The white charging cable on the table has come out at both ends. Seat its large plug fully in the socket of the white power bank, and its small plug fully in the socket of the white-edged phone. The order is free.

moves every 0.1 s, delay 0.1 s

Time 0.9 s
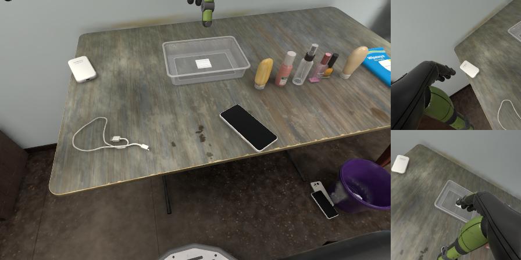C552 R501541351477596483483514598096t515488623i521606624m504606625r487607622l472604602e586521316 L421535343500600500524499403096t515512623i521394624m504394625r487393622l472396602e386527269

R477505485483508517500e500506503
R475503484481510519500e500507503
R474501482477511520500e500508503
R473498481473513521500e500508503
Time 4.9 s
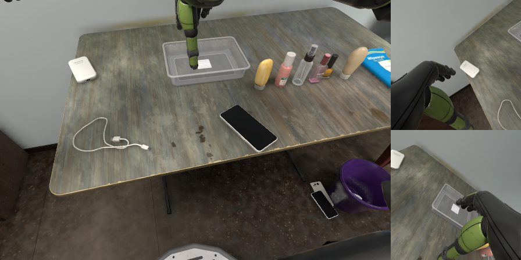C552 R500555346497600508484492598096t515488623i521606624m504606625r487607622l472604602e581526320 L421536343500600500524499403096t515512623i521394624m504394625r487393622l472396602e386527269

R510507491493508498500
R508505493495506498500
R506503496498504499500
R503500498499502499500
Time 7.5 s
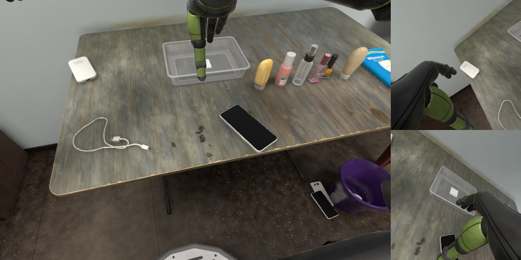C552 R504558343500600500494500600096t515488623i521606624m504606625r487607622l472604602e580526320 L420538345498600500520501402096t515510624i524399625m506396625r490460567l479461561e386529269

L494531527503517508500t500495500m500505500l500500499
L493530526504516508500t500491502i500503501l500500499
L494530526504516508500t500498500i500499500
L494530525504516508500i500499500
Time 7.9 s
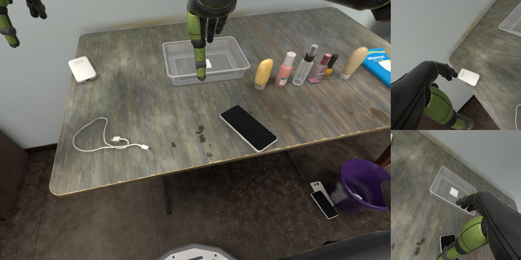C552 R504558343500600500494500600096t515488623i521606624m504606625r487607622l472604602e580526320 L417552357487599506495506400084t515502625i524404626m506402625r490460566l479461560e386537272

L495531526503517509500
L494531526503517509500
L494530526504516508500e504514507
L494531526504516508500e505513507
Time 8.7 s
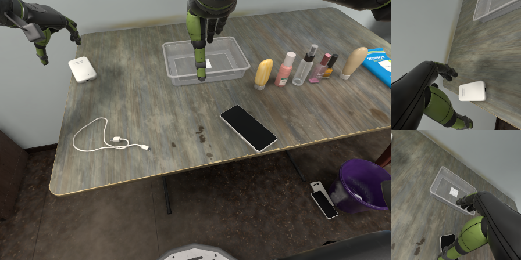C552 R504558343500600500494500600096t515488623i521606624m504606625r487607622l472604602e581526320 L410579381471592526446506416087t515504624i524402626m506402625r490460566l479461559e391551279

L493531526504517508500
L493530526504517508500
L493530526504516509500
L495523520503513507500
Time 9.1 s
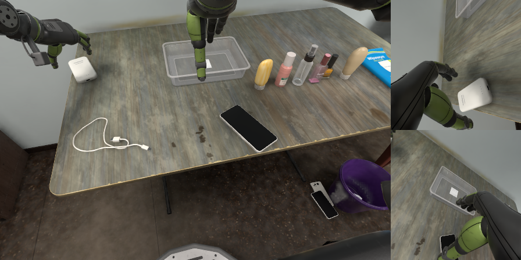C552 R504558343500600500494500600096t515488623i521606624m504606625r487607622l472604602e581526320 L407591392469588536429504430087t515504624i524402626m506402625r490460566l479461559e398556285

L498511509
hold
L500497498501500501500
hold
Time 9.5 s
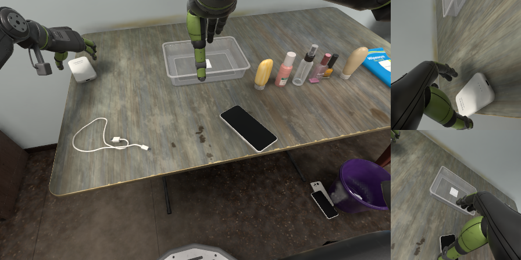C552 R504558343500600500494500600096t515488623i521606624m504606625r487607622l472604602e580526320 L406598397468585542421501438087t515504624i524402626m506402625r490460566l479461559e405559290

L500499499
L500504500500501500500
L501512502500502500500
L501518503500503500500
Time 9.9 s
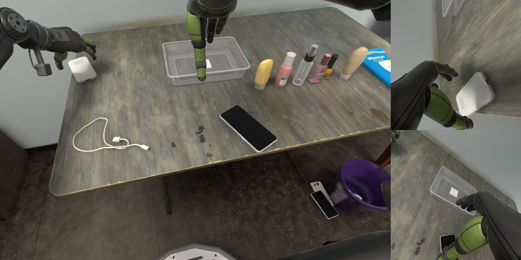C552 R504558343500600500494500600096t515488623i521606624m504606625r487607622l472604602e580526320 L406599398468585542421500439087t515504624i524402626m506402625r490460566l479461559e406560291

L500517503
L500514501500501500500
L501512500
L500509499
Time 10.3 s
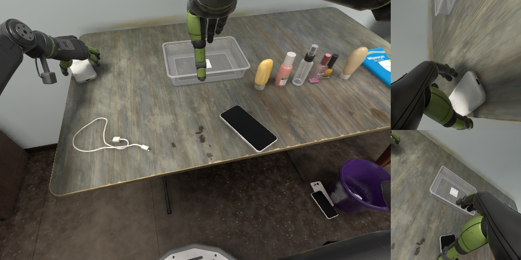C552 R504558343500600500494500600096t515488623i521606624m504606625r487607622l472604602e580526320 L406606399469585543419500441087t515504624i524402626m506402625r490460566l479461559e410562292

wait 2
Li500501500
hold
Lt500487500i500512500m500512500
hold
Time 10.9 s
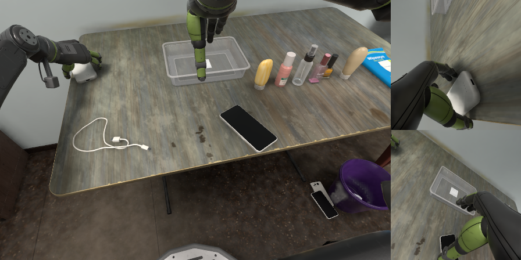C552 R504558343500600500494500600096t515488623i521606624m504606625r487607622l472604602e580526320 L406608399469585543419501441087t515504624i523402625m506403625r490460566l479461559e411563293

Lt500488500i501512500m500512500
Lt500496500i501511500
Lt500502500i501505500m501500500
Li501505500
Lt500496500i500501500m500502500
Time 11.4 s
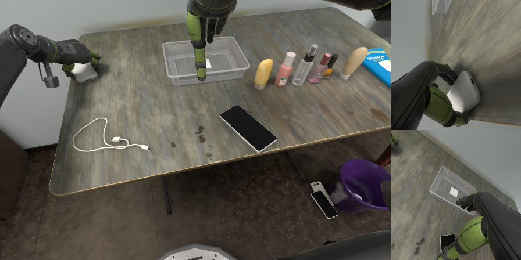C552 R504558343500600500494500600096t515488623i521606624m504606625r487607622l472604602e580526320 L406608399470585543419501441064t515493624i523414625m506414625r490460566l479461559e411563293

Lt500490500i500504500m500505499r500499498l500500499
Lt500484499i500507500m500507499r500500497l501500497
Lt500485499i500508500m500507499
Lt500485499i500509500m500508499r500500497
Li500510500m500509499r500500497l501500498
Ll500500498
Li500509500r500500497l500500498
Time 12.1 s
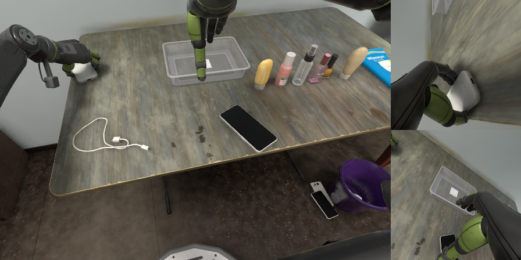C552 R504558343500600500494500600096t515488623i521606624m504606625r487607622l472604602e580526320 L406608399470585543419501441061t515491624i523415625m506415625r490460561l479460556e411563293

Ll500500498
L502500494500498501500
L508500487500495501500m500508499r500499498l500499498
L515501479499491500500e468502479
L521501474499487500500
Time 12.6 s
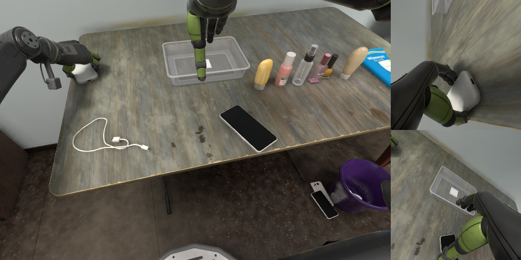C552 R504558343500600500494500600096t515488623i521606624m504606625r487607622l472604602e581526320 L408608396467585542422501437061t515491624i523415625m506416625r490460558l478460553e402564287

L524502472499484500500t500485499r500499498l500499498
L525502473499482500500
L523502475499481500500
L521502476499481500500r500498499
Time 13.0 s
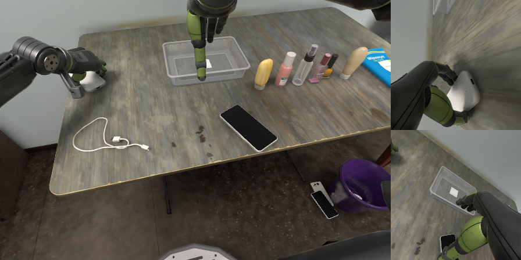C552 R504558343500600500494500600096t515488623i521606624m504606625r487607622l472604602e581526320 L416608387459585534437501422061t515491624i523415625m506416625r490459556l478459551e395562282

L520502477499481500500
L520502478499481500500
L519502479499481500500
L518502480498481500500
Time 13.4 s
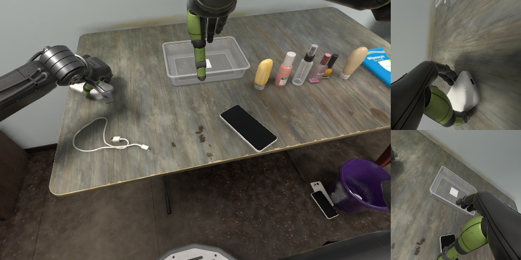C552 R504558343500600500494500600096t515488623i521606624m504606625r487607622l472604602e580526320 L423608377451585522461501408061t515491624i523415625m506415625r490457556l478459551e395564282

L517502481498481500500
L517502481499481500500e516500513
L516502482499481500500
L516502482498481500500
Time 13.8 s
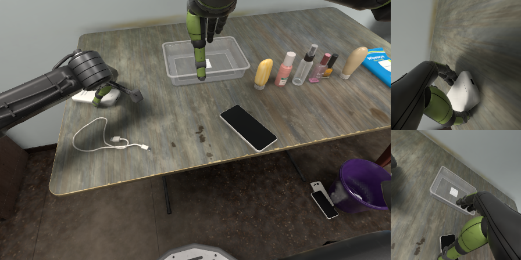C552 R504558343500600500494500600096t515488623i521606624m504606625r487607622l472604602e580526320 L431607368447585506492502400061t514491624i523415625m506415625r490457556l478459551e402564287

L513502485498484500500
L507502491
hold
hold
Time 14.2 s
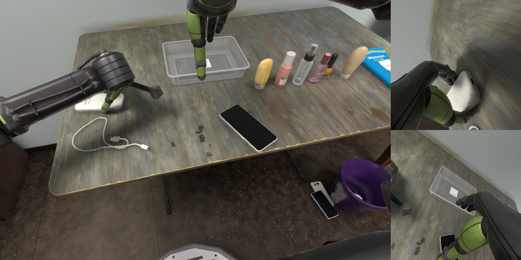C552 R504558343500600500494500600096t515488623i521606624m504606625r487607622l472604602e580526320 L435607363447585496509502400061t515491624i523415625m506415625r490457556l478459551e406565290

Lt502488499i500507499m500507499
Lt501496500i500503500m500503500
Lt500501500i500499500m500499500
Lt500503500i500497500m500497500
Lt500505500i500495500m500495500
Lt500508500i501491500m500492500r500501502l501502502
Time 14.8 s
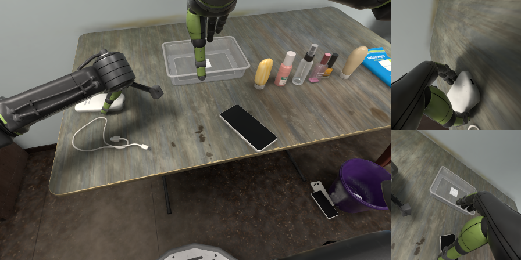C552 R504557343500600500494500600096t515488623i521606624m504606625r487607622l472604602e580526320 L435607363447585496509501400066t515494624i522414625m506412625r490457556l478459551e406565290

Lt500506500i502489500m500494500r500502506l501502505
Li503490500r500501504l500501504
Li503493500r500501507l500499505
Ll500500504
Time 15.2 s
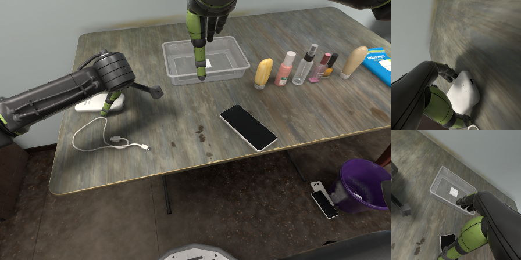C552 R504558343500600500494500600096t515488623i521606624m504606625r487607622l472604602e580526320 L435608363447585496509501400080t515500624i523404626m506406625r490459561l478460555e406565290

Li503497499r500501505l501501504
Li503499499
hold
Li502501500
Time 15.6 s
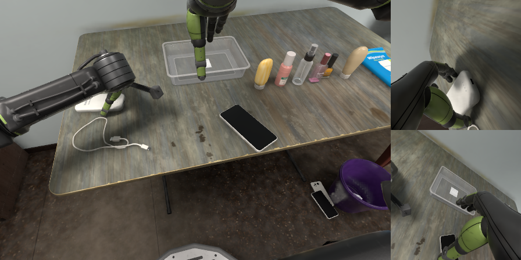C552 R504558343500600500494500600096t515488623i521606624m504606625r487607622l472604602e580526320 L435608363447585496510501400081t515500624i524402625m506406625r490460566l479461559e406565290

Ri499500500m500495500r500499500 Li502501500
Ri497500500m500471496r500482501l500494503 L501501499499500500500i502502500
Ri495500500m501446477r501452490l503467506
Ri495500500m502446460r502437461l507440489 Li502503501
Rm502467455r502454449l507442461 Li502504501
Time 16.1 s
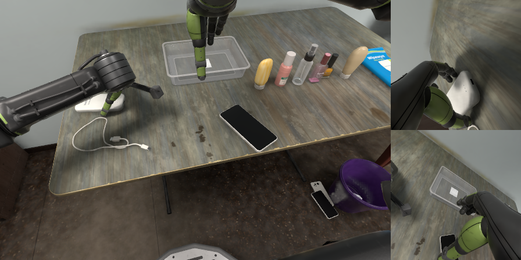C552 R504558343500600500494500600088t515488623i518606624m504577621r488586622l472595607e580526320 L435608363447585496510501400081t515500624i524403624m506406625r490460566l479461559e406565290

Rm501488470r502480458l503468454
Rm500499488r501497482l501493468 Li502505501
Rm500499496l501501490
Rr500500495l500500496 Li502505501
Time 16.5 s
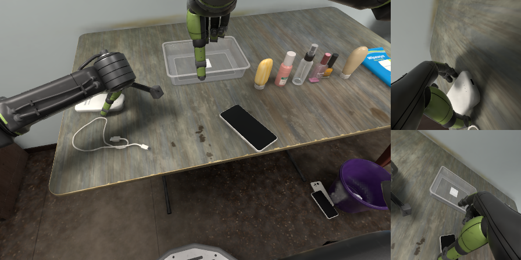C552 R504558343500600500494500600072t515488623i515605624m506544576r490540571l478539564e580526320 L435608363447585496510501401080t515500624i524403625m506406625r490460566l479461559e406565290

Li502506501
Rr500501497l500500498
Li502506501
hold
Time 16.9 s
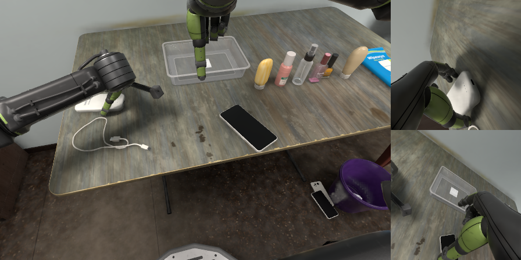C552 R504558343500600500494500600072t515488623i515605624m506543575r490540566l479539560e580526320 L435607363447585496510502401080t515500624i524404625m506406625r490460566l479461559e406565290

Rt500502501i500496501 Li501506501
Rt500512502i500483499 L500494498i501506501
Ri500483498 L500484498i501507501
Rt500513501i500486493 L498477498499501499500i500503500
Ri501487484 L496477498500503498500i499498499
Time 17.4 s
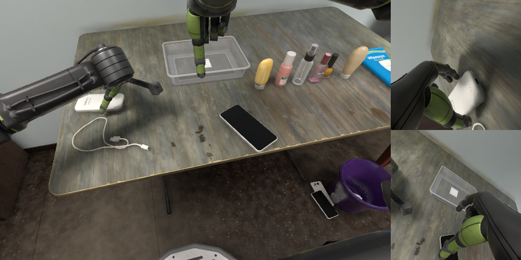C552 R504558343500600500494500600051t515499626i515587622m506543575r490540566l479539560e580526320 L435602363447585495509500400076t515500624i525411626m506406625r490460566l479461559e405563290

R488509496i501489486 L489485496500508497500i499496499
R471522492500501500500t500501497i501490490 L482493494499512495500
R459531490t500505493i501491497 L477499493499515494500
R457533490500501500500t500510486i500495500e459508511 L476501493500516493500
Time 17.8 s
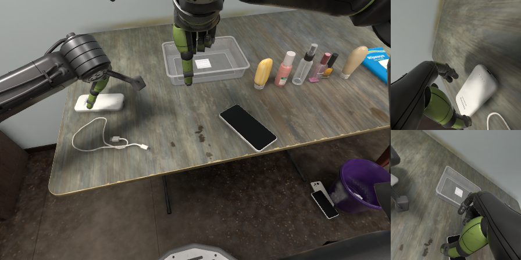C552 R494566341501600500495500600038t516505623i516573608m506543575r490540566l479539560e570528324 L429599361453588503493499400078t515500624i524407625m506406625r490460566l479461559e395562282

R459533489500502501500t500511483i500495500 L476501492500517493500
R461532489t500510487i500497500 L477501492499516493500e473499469
R460532489t501509494 L477500493499516493500e476497470
R460533490500501500500t501510498 L477501493499517492500e479497471
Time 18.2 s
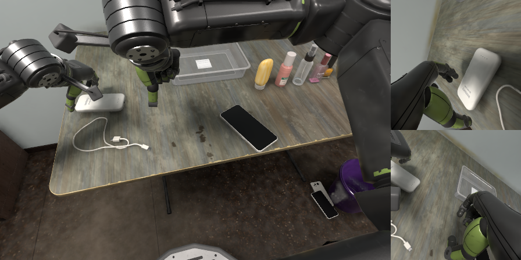C552 R478579337500600500497500600024t516517607i517569608m506543574r490540566l479539560e557532326 L420600359463592511472500404078t515500624i524407625m506406625r490460566l479461559e386562272

R460533490500502501500t501503499i501495498m500500499r500500499l500501499 L476502493499517492500
R460532489t500496500i500499500m500501500 L476501493500516493500
R461532489501501500500t501502500 L477501493500516493500
R462531490501501500500 L477500494500516493500
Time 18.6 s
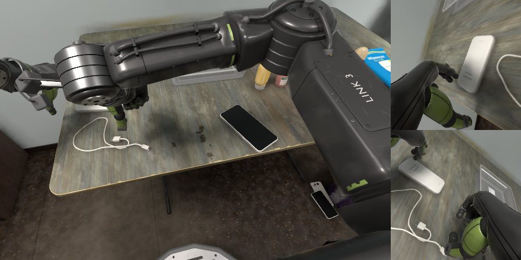C552 R461593333500600500499500600019t517521606i518566607m506543574r490540566l478539559e538539326 L411601356477596518449504414078t515500624i524407625m506406625r490460566l479461559e379561261

R473522493500501501500t500503500i500501500l500500501 L476500494499516493500
R490509497t500503499i501496499l501500500 L476501494499517493500
Rt500510496i502489495m500500497r500500498l501500498 L477501494500517494500
Rt500501500i500499500m500499500r500500501l500499500 L478501494500516494500
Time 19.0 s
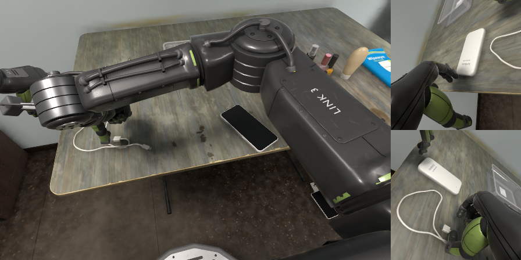C552 R452601331500600500500500600012t517527605i518563606m506544574r490540565l479540559e527545323 L399602354494597522428511431078t515500624i524407625m506406625r490460566l479461559e377563255

R501498499t500499501i499504501r500500501 L477502494499516493500
Rm500500502 L476501495499517493500
L476501495500517493500
L477501495500517494500
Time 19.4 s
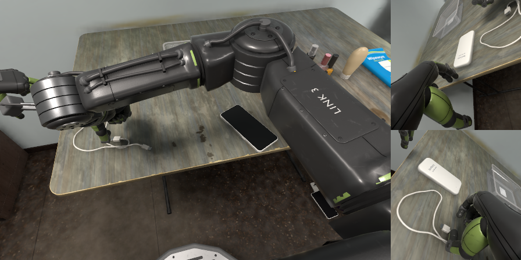C552 R452601331500600500500500600014t517527606i517567607m506543574r490540566l478539559e527545323 L389603351510597521415519450078t515500624i524407625m506406625r490460566l479461559e380565261

L485501496500512496500
L495499498
hold
R501499499
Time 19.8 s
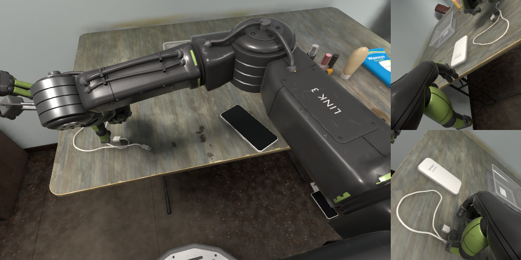C552 R452601331500600500500500600014t517526606i517567607m506544575r490540566l478539559e527545323 L386604350516597520411523460078t515500624i524407625m506406625r490460566l479461559e383565266

hold
hold
L502498499
R501499500
hold
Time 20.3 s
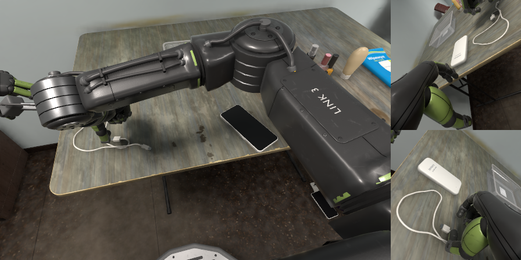C552 R452601331500600500500500600014t517526606i517567607m506544575r490540566l478539559e527545323 L386603350516597519411523460078t515500624i524407625m506406625r490460566l479461559e383565266

L501498499
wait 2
Lt502499500i500498500
Lt522490501i500489498m500494500r499500502
Lt548462493i501472490m500477499r499497524l500500510
Lt556436475i502462481m499455489r495464552l495488534
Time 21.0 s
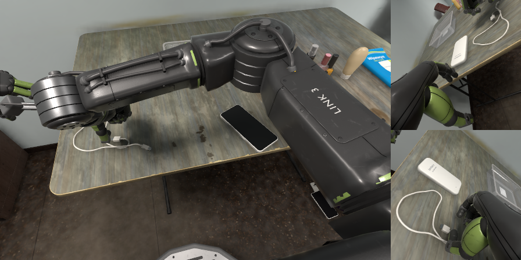C552 R452601331500600500500500600014t517526606i517567607m506544575r490540566l478539559e527545323 L386603350516597519411523459078t537490625i524396623m506399626r490461571l479462561e383565266

Lt533419458i502465478m498451479r492412541l486451543
Lt500429456i501478483m498465479r493404512l481423521
Lt482455471i501489490r497431484l483431496
Lt482481489i501494494m500494494r500475484l491460482
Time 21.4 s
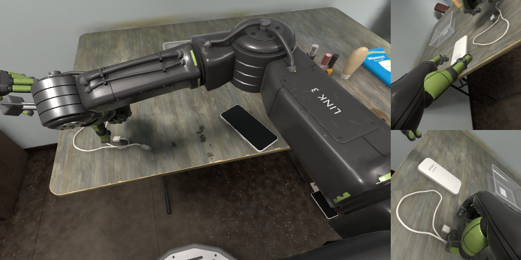C552 R452601331500600500500500600014t517526606i517567607m506544575r490540566l478539559e527545323 L386603350516597519411522459034t567403578i526360601m504349605r482366608l461392598e383565266

Lt489493498m500497497r500490491l500490492
R502502500499500500500 Li500498498r500494494l501494494
R504511500494500500500
R506518501489501500500 Lt499499499
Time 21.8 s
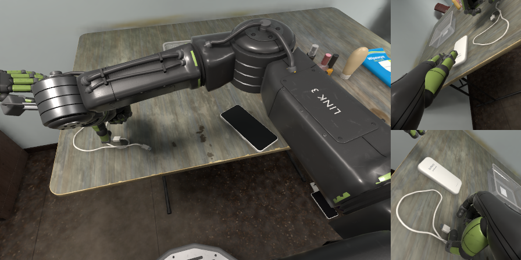C552 R452603331500600496500504600014t517526606i517567607m506544575r490540566l478539559e528547324 L386603350516597519411523459030t556397576i527357597m504346602r482356598l460378586e383565266

R505519502489501500500
R505517502492501500500
R503513500
R501508499
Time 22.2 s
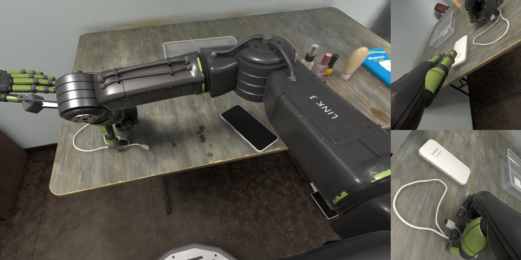C552 R454611331500599484501516599014t517526606i517567607m506544575r490540566l478539559e530553324 L386603350516597519411522459030t556396575i527357597m504346602r482355598l460377585e383565266

R501504499
hold
hold
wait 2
R500498499
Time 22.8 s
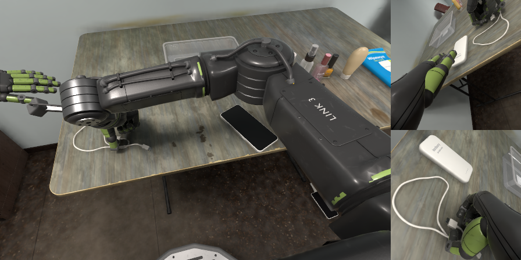C552 R454612331500599484501516599014t517526606i517567607m506544575r490540566l478539559e530554324 L386603350516597519411522459030t556396575i527357597m504346602r482355598l460377585e383565266

hold
R501498499
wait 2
Rt500502500i500498500
Rt500505500i500496500
Ri500496500
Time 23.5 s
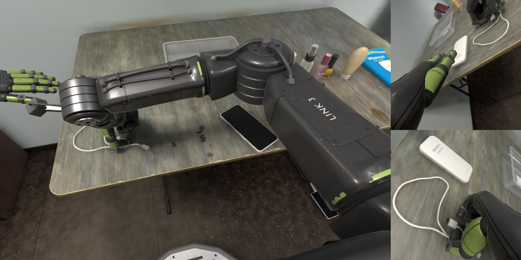C552 R454612331500599485501515599013t517527606i517567607m506544575r490540566l478539559e530553324 L386603350516597519411523459030t556396575i527357597m504346602r482355598l460377585e383565266

Ri500495500
Rt500502500i500495500
hold
Rt500497500i500495500
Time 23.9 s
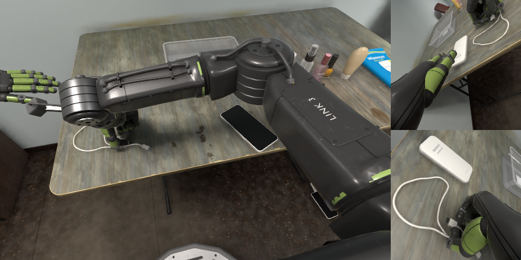C552 R454612331500599485501515599006t517532606i518561608m506544574r490540566l478539559e530553324 L386603350516597519411523459030t556396575i527357597m504346602r482355598l460377585e383565266

Ri500495500
hold
Ri500495500
Ri500495500
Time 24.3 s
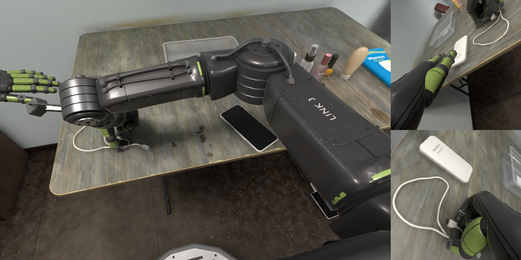C552 R454612331500599485501515599006t517529606i518556608m506544574r490540566l478539559e530553324 L386603350516597519411523459030t556396575i527357597m504346602r482355598l460377585e383565266

hold
Rt501505498i501497497m500500499r500500499
Rt501506498i501497497m500500498r500500498l501501498
Rt501508497i501495496m500500497r500500497
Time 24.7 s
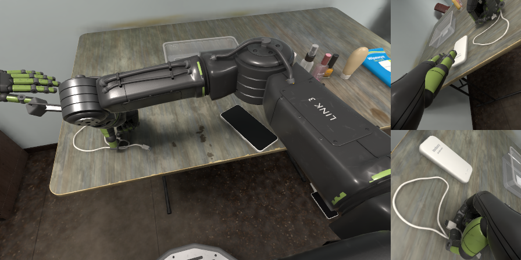C552 R454612331500599485501515599005t518529607i519555609m506544574r490540566l478539559e530553324 L386603350516597519411523459030t556396575i527357597m504346602r482355598l460377585e383565266

Ri501492496m500500497l501501498
Rt500506496i502491495m500500497r500501498l500500498
Rt500506496i502490495
Rt499507495i502489494r500501498l500500499
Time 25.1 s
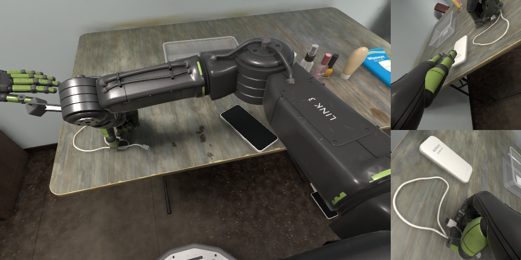C552 R454612331500599485501515599004t518531608i519556609m506544570r490541563l479539557e530553325 L386603350516597519411523459030t556396575i527357597m504346602r482355598l460377585e383565266

R501498500
R501495501t499508494i502488493m500500499l500501499
R502492504501499500500
R506493511503499500500t500510493i503487492m500500499r500500499
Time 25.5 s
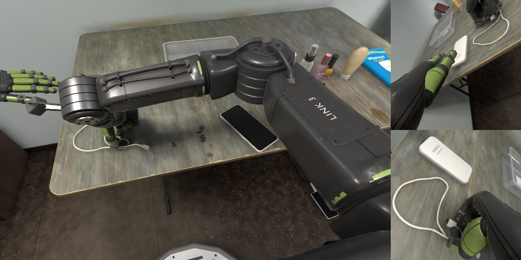C552 R454611332500599485501515599003t518532608i520556609m506544569r490541561l478540556e530552325 L386603350516597519411523459030t556396575i527357597m504346602r482355598l460377585e383565266

R510495518505498501500 L502500499500501500500
R512497524507498501500t500510493i501486491m500500499 L502505500
R512498527507498500500 L502510501
R510498527506498500500t500512492i503484490m500500499r500500499l501500499 L501512501
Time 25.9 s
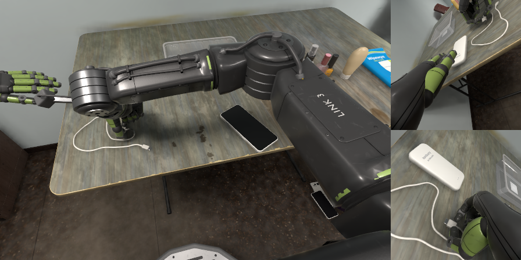C552 R457609340500600492498508600003t518532608i518557609m506544568r490541561l478540555e535551326 L386605350516597519411523460030t556396575i527357597m504346602r482355598l460377585e383566267

R509498527506498500500 L502512501
R506499526t500513492i503483489m500500499 L502512501500501500500
R504499526503500500500 L502512501
R502499525t501514491i502483488r499500499l500500499e500497500 L501512501
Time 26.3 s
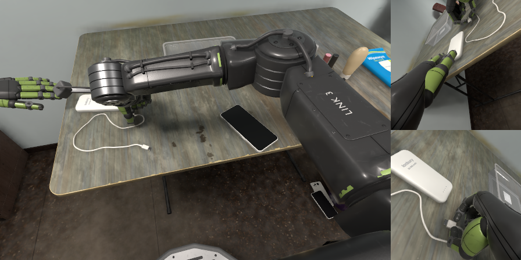C552 R460609352500600499496501600003t517532608i520556610m506544567r490541560l479540554e538551327 L386611351516597519411523461030t556396575i527357597m504346602r482355598l460377585e385568269

R501500524t502515490i503482487m500500499 L501511501
R500499524 L502511501
R500500521 L502510501500501500500
R500499512t502517489i504481486m500501499r500501499 L502505500
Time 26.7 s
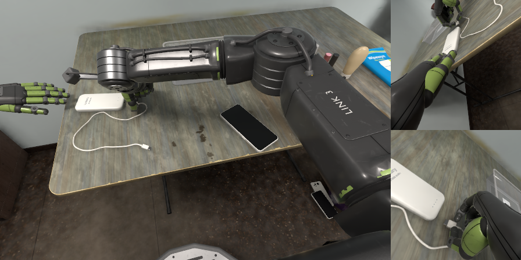C552 R460609362500600500496500600003t517532608i519557610m506544566r490541559l478540554e537551327 L386616352516597519411523461030t556396575i527357597m504346602r482355598l460377585e387569270

R501499503
Rt501518488i504480485l500501499
hold
R501500499t501519487i504479484m500500499r500500499
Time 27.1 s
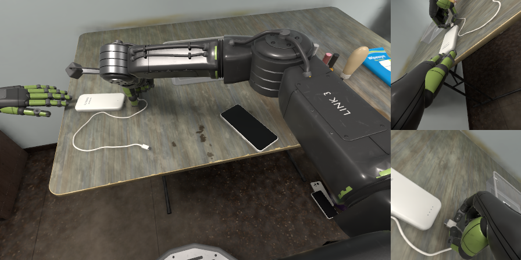C552 R460609365500600500496500600004t518532608i519556609m506545566r490542558l478541553e537551327 L386617352517597518410523462030t556396575i527357597m504346602r482355598l460377585e388569271

R501502500
R501504499t502520486i505478483
R501505499
R501504499t502521484i505477482m500500499r500501499l500500499
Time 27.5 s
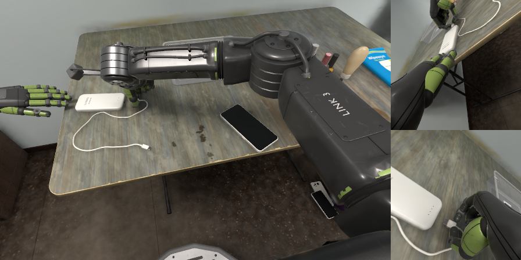C552 R460611365500600500496500600004t517532608i519556609m506545565r490542558l478541553e537552326 L386617352517597518410523462030t556396575i527357597m504346602r482355598l460377585e388569271

hold
R501502499t502522483i506476481
hold
Rt502523482i506476480m500500499r500500499
